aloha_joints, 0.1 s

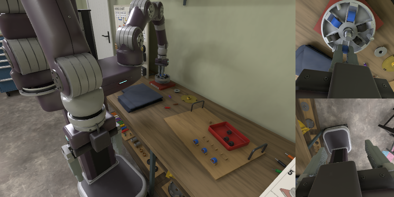R joints -3 15 26 114 0 25 3, 375 -170 236, 0 0 -100, 0 -100 0, 94. L joints 111 47 30 70 -1 33 -1, -101 612 113, 0 -1 -100, 94 33 -1, 14. Torso joints 796. Base. Camera 627 -252 555, -61 60 -51, 70 72 1
[1.932, 0.822, 0.530, 1.227, -0.010, 0.567, -0.011, 0.15, -0.054, 0.255, 0.461, 1.989, 0.001, 0.438, 0.054, 1.00, 0.796, 0.000, 0.000, 0.000]

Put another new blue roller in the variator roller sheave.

[1.932, 0.843, 0.531, 1.214, -0.010, 0.558, -0.012, 0.00, -0.055, 0.254, 0.461, 1.989, 0.000, 0.438, 0.055, 1.00, 0.796, 0.000, 0.000, 0.000]
